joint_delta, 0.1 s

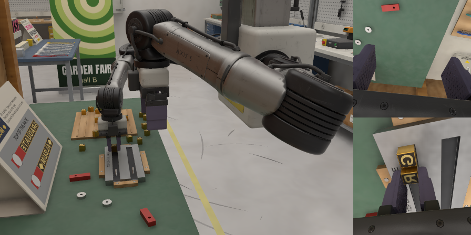R joints 84 35 -103 110 80 -77 -14, 463 -123 45, -1 0 -100, -100 -1 1, 19. L joints 107 70 -83 125 108 -105 57, 380 331 310, 0 0 -100, 0 100 0, 94. Torso joints 331. Base. Camera 464 1016 551, -18 -92 -34, -98 19 0

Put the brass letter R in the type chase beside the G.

R494500497498493504500491 B500500500
